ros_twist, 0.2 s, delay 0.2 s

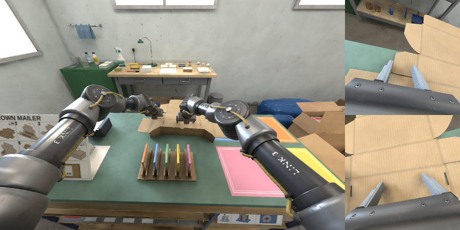R 762 -16 18, 51 4 -86, 8 -100 0, 100. L 810 191 22, 67 -6 -74, 2 -100 9, 49. Base. Head 6 38. Camera 129 10 564, 79 8 -61, 10 -99 0

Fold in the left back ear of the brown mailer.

right_twist: {linear: {x: 0.000, y: 0.000, z: 0.000}, angular: {x: 0.00, y: 0.00, z: 0.00}}
right_gripper: {position: 0.100}
left_twist: {linear: {x: 0.001, y: -0.014, z: 0.070}, angular: {x: -0.43, y: 0.00, z: -0.01}}
left_gripper: {position: 0.048}
cmd_vel: {linear: {x: 0.000, y: 0.000}, angular: {z: 0.00}}
head: {pan: 0.00, tilt: 0.00}
